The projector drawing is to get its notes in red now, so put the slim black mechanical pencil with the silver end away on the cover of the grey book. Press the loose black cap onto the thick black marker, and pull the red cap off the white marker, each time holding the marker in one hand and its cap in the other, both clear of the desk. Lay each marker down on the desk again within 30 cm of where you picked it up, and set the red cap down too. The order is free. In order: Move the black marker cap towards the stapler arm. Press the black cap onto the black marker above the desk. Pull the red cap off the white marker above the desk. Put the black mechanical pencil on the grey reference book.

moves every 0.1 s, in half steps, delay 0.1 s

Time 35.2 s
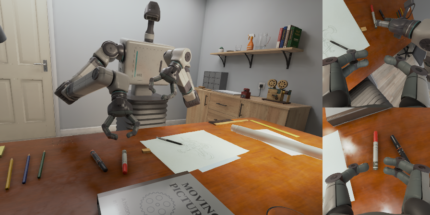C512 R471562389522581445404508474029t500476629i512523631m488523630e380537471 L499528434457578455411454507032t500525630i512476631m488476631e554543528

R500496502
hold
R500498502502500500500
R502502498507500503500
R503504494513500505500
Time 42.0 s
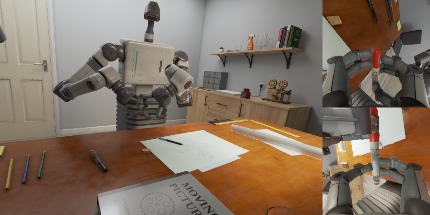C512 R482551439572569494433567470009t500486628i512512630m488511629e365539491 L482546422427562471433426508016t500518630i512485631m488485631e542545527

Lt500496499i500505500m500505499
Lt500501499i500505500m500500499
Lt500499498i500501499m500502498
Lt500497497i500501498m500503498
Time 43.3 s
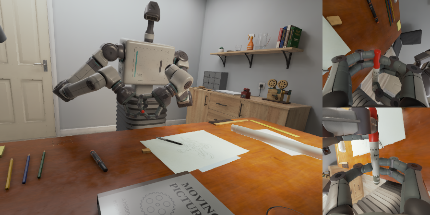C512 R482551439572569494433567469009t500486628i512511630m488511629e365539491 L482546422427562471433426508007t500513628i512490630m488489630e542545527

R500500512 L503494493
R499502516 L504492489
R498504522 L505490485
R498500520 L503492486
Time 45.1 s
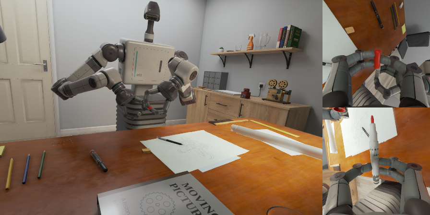C512 R479556438564575484425557468010t500484630i512511630m488511630e362537493 L492540420437571470424435504008t500515630i512490630m488490630e547540523

R486508404477514526500t500507497e530494443 L562488590504494468500t500492496m500507496
R486508406479514524500i500494496m500495497e532496449 L560498589504494468500t500493496i500506497
R487508408479512524500t500506497e536498452 L560512587504494468500e557510544
R488508406479512524500i500494497e540500453 L561526585504494470500i500505497e578500548
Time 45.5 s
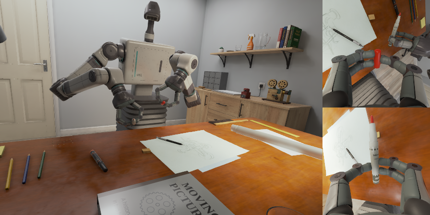C512 R475559416547581466413537468011t500484631i512511630m488511630e368535481 L506538439457585468411455499008t500515630i512490630m488490631e557544531

R488510406481512525500e543500455 L560540581503494472500t500493496e575500555
R489512410485512526500i500495497m500496498 L556548578503496472500m500506497e556506560
R496514428499510524500 L551552575505496473500e543508563
R499518445514506523500 L551558573505494473500
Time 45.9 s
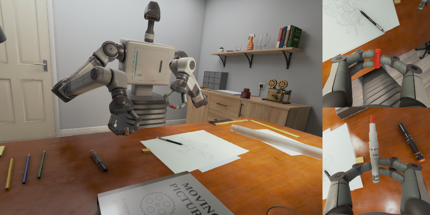C512 R472562395528583451405516473011t500483631i512511630m488511630e377535471 L520547456478592468403475494008t500515630i512490630m488490631e572546544

R505516466525502517500 L549562563509496475500
R508516481530500514500i500495498 L545566552516496479500
R509516485532500514500 L529562520525498485500e512490492
R507516485534500515500 L512554488534500492500e510474449
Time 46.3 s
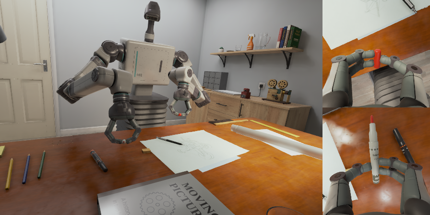C512 R472566386514593465403506477011t500483631i512511629m488511630e390534461 L531561470497597475401494490008t500515630i512490630m488490631e579547557

R507518485534500513500e561476459 L503546472533500498500e507466434
R507518487530500512500e553466459 L501540476527500499500e504470448
R506518491524500511500e549470467 L498538487514500501500e501486472
R503520493521500508500e544474474 L500532498504500501500
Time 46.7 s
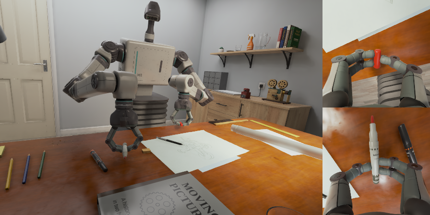C512 R474572383504599490403502478011t500483631i512512630m488511630e403528452 L533573466501600498401501489008t500515630i512490630m488490631e580541546

R502526498511500504500e526482483 L501518504
R502524500t500507496m500496499e509492494
R500516502500500500500
R500504502 L500498502
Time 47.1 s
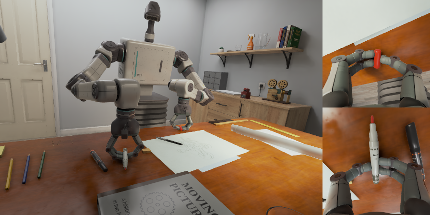C512 R474577382500600500403500478011t500483631i512512630m488511630e407525449 L533577466500600500401500489008t500515630i512490630m488490631e580541546

hold
hold
Rt500505497i500496498m500496498 Lt500495497i500504498m500504498
Rt500502499i500499499m500499499 Lt500498499i500501499m500502499
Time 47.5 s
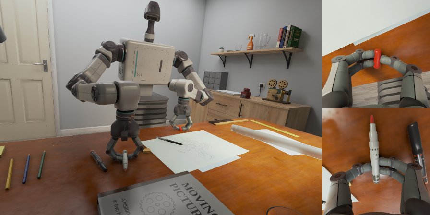C512 R474578382500600500403500478011t500484630i512512630m488512630e408525449 L532578466500600500401500489008t500515630i512490630m488490631e580541546

R500496502t500499500i500501500m500501500 Lt500501500i500499500m500499500
Rt500498500i500501500 Lt500501500i500499500m500499500
Rt500498500i500501500m500502500 Lt500502500i500498500m500498500
Rt500497500i500502500m500502500 Lt500502500i500498500m500498500
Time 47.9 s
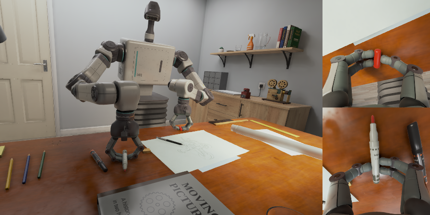C512 R474578382500600500403500478014t500483630i512513631m488513631e407525449 L532577466500600500401500489011t500517630i512489630m488488631e580541546

Rt500494500i500506500m500507500 Lt500506500i500493500m500493500
Ri500506500 Lt500506499i500492500m500492499
Rt500497500i500505500 Lt500503499
Rt500499500
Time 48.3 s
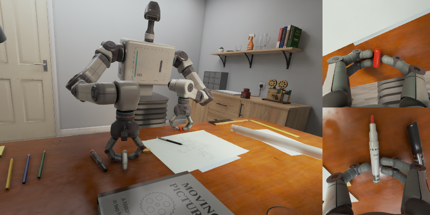C512 R474578382500600500403500478023t500478630i512518631m488518631e407525449 L532577466500600500401500489021t500522630i512483630m488483631e580541546

Lt500499500m500499500
Rt500501500
hold
hold
Rt500501500
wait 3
R499474504498500500500t500498500i500503500m500503500 L502476502t500502500i500497500m500497500e514486491
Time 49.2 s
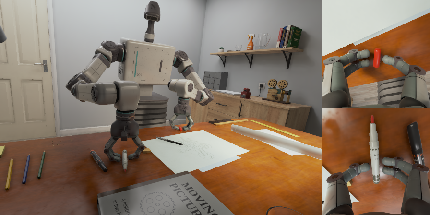C512 R474578382500600500403500478025t500478629i512520631m488520631e407525449 L532577466500600500401500489025t500522630i512480631m488480630e580541546

R499452506494500499500 L501456506496500499500e527472487
R496454509485500495500t500498500 L501450515488500500500t500508500i500492500m500492500e531478506
R495470515476500489500 L501454525477500502500t500512502i500488503m500488503
R492476519470500488500 L504456529471500501500t500514508i500487509m500484511
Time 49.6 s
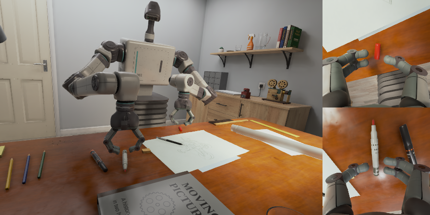C512 R474571383503600492403501478029t500476629i512523631m488523631e403524450 L533569467501600493401500489034t500526630i512475631m488475630e585537546

R494476519468500488500 L511454529470500498500t500515515i500487514m500487514
R495480517468500488500 L533448519470498496500m500492511
R495480517470500486500 L554444506474498495500i500493508m500494507
R496480520470500486500 L567446493483498493500i500496503
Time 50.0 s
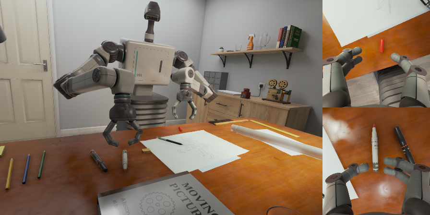C512 R472566386513594468403505477030t500476629i512523631m488523631e389527456 L538559471503596471401499488067t500543644i512460644m488459644e592536557

R501480525468496488500t500504500i500497500m500497500 L572450486489498492500e534466515
R515482536471488492500t500503499i500499499m500499499 L575452482492498490500e532464512
R529486548474480495500t500504499i500497499m500497499e477506522 L577450482492496490500t500501500e528466512
R544490555482474500500t500499500i500499500m500499500 L577450482492496490500e526468511
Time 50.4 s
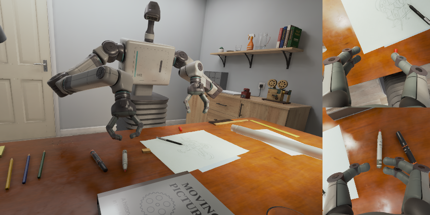C512 R475563392523583449405507469026t500479629i512522630m488522630e378526462 L554548467509592463401505487070t500544645i512457646m488456647e599529562

R554494559489470506500t500501500i500498500m500498500 L574452484492498490500
R560496561492468509500t500503499i500497499m500497499 L575450482489498492500
R560498561494468509500t500501500i500498500m500498500 L575452482489498492500
R558496560496466509500 L575452482492496490500
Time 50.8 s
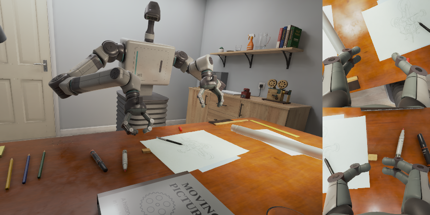C512 R487562405531580448415499448021t500481628i512519630m488519630e379528463 L571537463516589457402510484072t500545646i512456646m488456647e605522565

R557496562496466509500t500498501i500501501m500501501 L573450482492496490500
R558496560494468509500t500499501i500500501m500500501 L574452484492498490500
R558496560494468509500 L574452484490498490500
R556496558494468509500 L571452483489496492500e515474507
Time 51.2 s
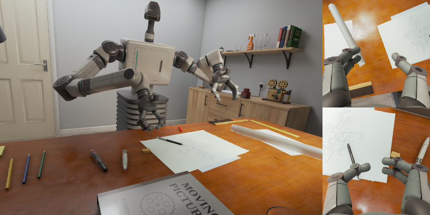C512 R500562418537580454431491429023t500480629i512519631m488519631e385530461 L588527459523585452403516482072t500545646i512456646m488456647e608517568

R551498553496472509500 L562458486493496493500
R541498543497478507500 L549466487495498493500
R527496528497484504500 L534476492495500495500
R513498517500490502500 L517484497
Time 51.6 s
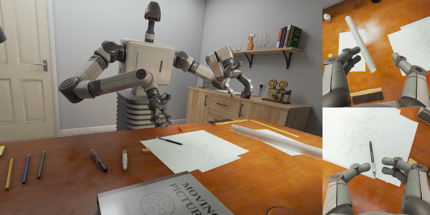C512 R510562428541581459446485417022t500480630i512519631m488519631e393532458 L600519455528581448404520479072t500545646i512456646m488456647e611512569

hold
hold
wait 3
L496498501
R498498500
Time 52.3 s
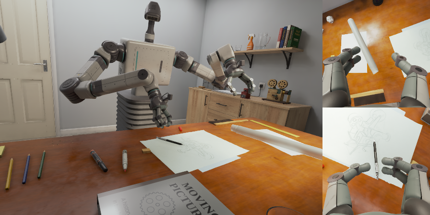C512 R511562429541582460449484416022t500480630i512519631m488519631e394532458 L602518455529580448404520479072t500545646i512456646m488456647e611511569

hold
R498498502 L498496502
hold
hold
R500502498505500505500
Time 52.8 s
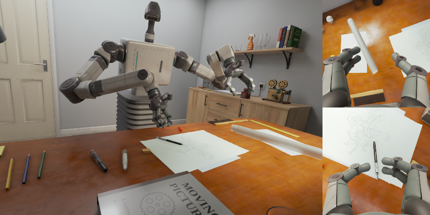C512 R511562429541582460449484416022t500480630i512519631m488519631e394532458 L601518455529580448404520479072t500545646i512456646m488456647e611512569

R503506494510500510500e529506496
R507510493515500515500
R510514492519500520500
R510514490520500522500
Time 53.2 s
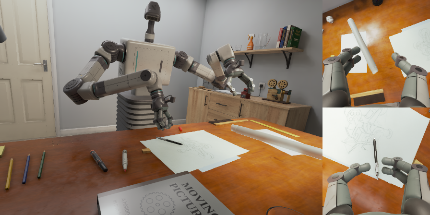C512 R512565428534588468450488414022t500480630i512519631m488519631e399533457 L601518455529580448404520479072t500545646i512456646m488456647e611512569

R510516490522500523500
R510516490522500523500
R512516490524500523500
R512516490522500523500
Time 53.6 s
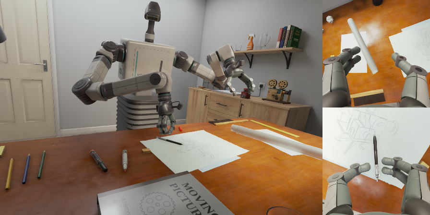C512 R514569426517597483452494413022t500480630i512519631m488519631e412531453 L601518455529580448404520479072t500545646i512456646m488456647e611512569

R510518490520500522500
R507522493517500518500
R503526494514500513500
R500526498507500507500
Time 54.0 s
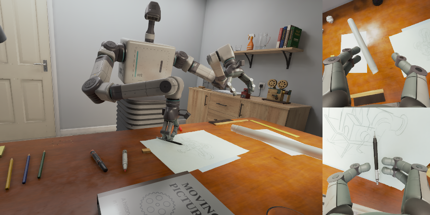C512 R517574424502600498452499412022t500480630i512519631m488519631e424529451 L602518455529580448404520479072t500545646i512456646m488456647e611512569

R500524500
R498514502
R498504502
hold
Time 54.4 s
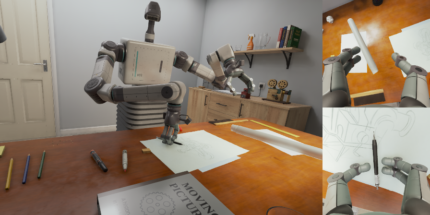C512 R517578424500600500452500412022t500480629i512519630m488519630e427529451 L601518455529580448404520479072t500545646i512456646m488456647e611511569

hold
R498500502
R498498502t500503500i500498500m500497500
Rt500505500i500495500m500495500
Rt500505500
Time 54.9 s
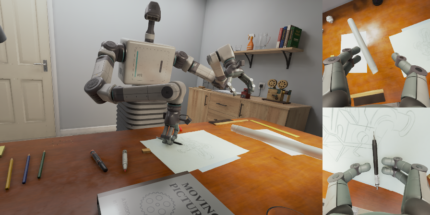C512 R517578424500600500452500412020t500481629i512518630m488518630e427529451 L602519455529580448404520479072t500545646i512456646m488456647e611512569

Rt500504500i500495500m500495500
Rt500503500i500495500m500495500
Rt500503500i500495500m500495500
Rt500503500i500495500m500495500
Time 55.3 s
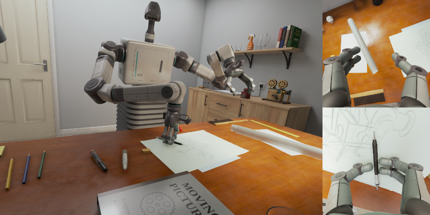C512 R517578424500600500452500412010t500485629i512512630m488512630e427529451 L601518455529580448404520479072t500545646i512456646m488456647e611512569

Rt500504500i500495500m500495500
Rt500499500i500495500m500495500
Rt500501499i500499499m500499499
Rt500504498i500497498m500497498
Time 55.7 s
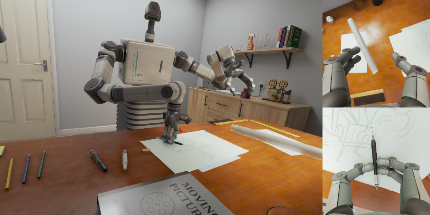C512 R517578424500600500452500412005t500486630i512508631m488508631e427529451 L601518455529580448404520479072t500545646i512456646m488456647e611512569

Rt500507497i500496498m500496498
Ri500496498m500496498
hold
Rt500503499i500497499m500497499
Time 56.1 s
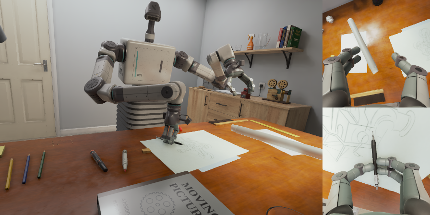C512 R517578424500600500452500412004t500488629i512508630m488508630e427529451 L602518455529580448404520479072t500545646i512456646m488456647e611512569

R498494500t500503498
R498474500e506498499
R497450495e503480486
R492436478494494499500e497458473
R488432455488488500500
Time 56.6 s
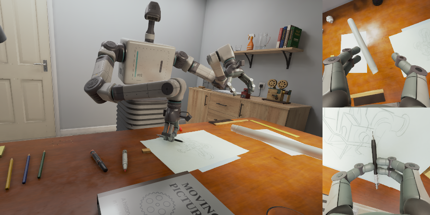C512 R517573423500600500452500412004t500487629i512508631m488508631e427527450 L602518455529580448404520479072t500545646i512456646m488456647e611512569

R484438434482484499500
R479446419478480498500
R478444412478478500500
R478444412478478500500
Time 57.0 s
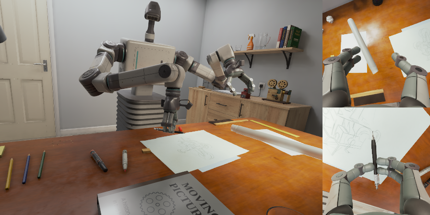C512 R514560409502599487463489408004t500487629i512508631m488508631e423518444 L601518455529580448404520479072t500545646i512456646m488456647e611511569

R479444410476476497500
R477444410474476497500
R478446412476478499500
R479444410476478499500e488476489
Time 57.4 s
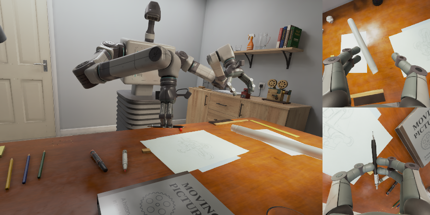C512 R510548389507595471479473406004t500487629i512508631m488508631e419509440 L601518455529580448404520479072t500545646i512456646m488456647e611511569

R478446412476476497500e487480491
R478448412476476497500e487478493
R477442410474478497500e491474494
R478446414476478499500e495478495
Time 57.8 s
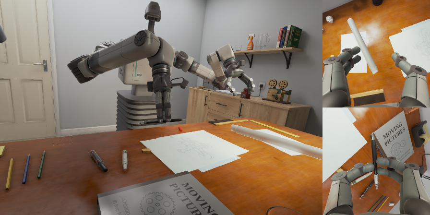C512 R505537368514589456495456410004t500487629i512508631m488508631e415504438 L601518455529580448404520479072t500545646i512456646m488456647e611512569

R480448417478478498500
R479452419478480498500
R482458435482484499500
R490470459486488499500
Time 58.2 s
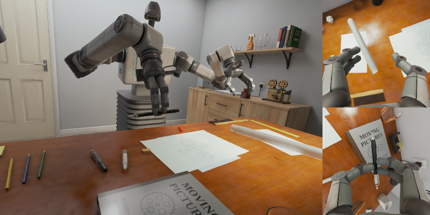C512 R501526349523580445509442419004t500487629i512508631m488508631e414499437 L601518455529580448404520479072t500545646i512456646m488456647e611512569

R494482480
R497492495
hold
hold
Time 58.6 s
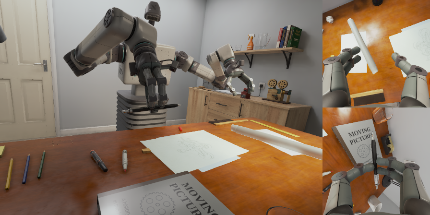C512 R500522342526576441513437424004t500487629i512508631m488508631e413497437 L601518455529580448404520479072t500545646i512456646m488456647e611511569

hold
hold
R499498504
hold
R499496504
R499496504
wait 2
R500502502 L500502502e496512491
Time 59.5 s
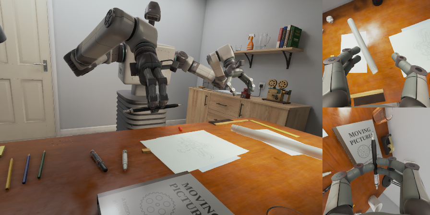C512 R500522343526576441513437424004t500487629i512508631m488508631e413497437 L601518455529580448404520479072t500545646i512456646m488456647e611511569

R500516500e503508493 L500516500e489542484
R500534500e496520487 L498532500e487570475
R498548500502500500500e493534482 L500546500502500500500e485588473
R500556500e493542482 L500554500e485594473
